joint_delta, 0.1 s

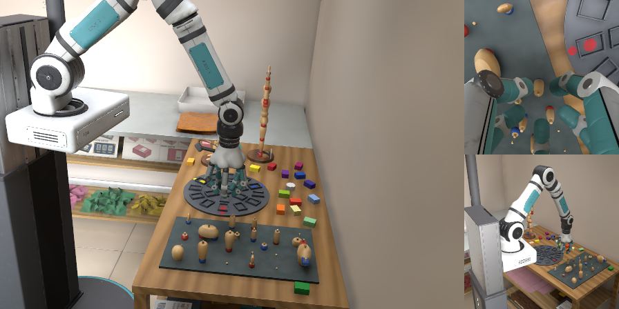R joints -13 37 113 1 30 -15, 526 111 133, 0 1 -100, 89 45 0, 38, tips 0 -27 147, 26 -9 147, 16 22 147, -16 22 146, -25 -8 146. Torso joints 723. Base. Camera 809 -1038 790, -21 89 -41, 96 26 6

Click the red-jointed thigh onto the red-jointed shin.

R560520476492504446501t500500500i501500500m500500500r500500500l500500500 B500500500
